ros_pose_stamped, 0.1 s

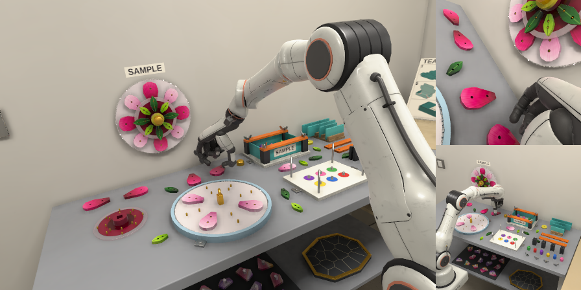R 755 36 22, 0 0 -100, 81 59 0, 28, tips 23 32 154, 24 101 157, 9 62 106, -14 57 94, -31 55 85. Base. Camera -64 338 426, 88 -34 -34, -39 -91 -11
pose: {position: {x: 0.7549, y: 0.0355, z: 0.0222}, orientation: {x: 0.452, y: 0.892, z: -0.001, w: 0.000}}
gripper: {position: 0.0282}
thumb: {thumb_x: 0.0229, thumb_y: 0.0320, thumb_z: 0.1544}
index: {index_x: 0.0235, index_y: 0.1010, index_z: 0.1567}
middle: {middle_x: 0.0090, middle_y: 0.0619, middle_z: 0.1056}
ring: {ring_x: -0.0137, ring_y: 0.0568, ring_z: 0.0937}
little: {little_x: -0.0305, little_y: 0.0550, little_z: 0.0850}
base: {forward: 0.0000, left: 0.0000, turn_left: 0.000}

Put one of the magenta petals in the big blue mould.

pose: {position: {x: 0.7540, y: 0.0350, z: 0.0152}, orientation: {x: 0.452, y: 0.892, z: -0.002, w: 0.000}}
gripper: {position: 0.0278}
thumb: {thumb_x: 0.0231, thumb_y: 0.0318, thumb_z: 0.1552}
middle: {middle_x: 0.0090, middle_y: 0.0619, middle_z: 0.1050}
ring: {ring_x: -0.0137, ring_y: 0.0567, ring_z: 0.0936}
little: {little_x: -0.0303, little_y: 0.0550, little_z: 0.0851}
base: {forward: 0.0000, left: 0.0001, turn_left: 0.000}
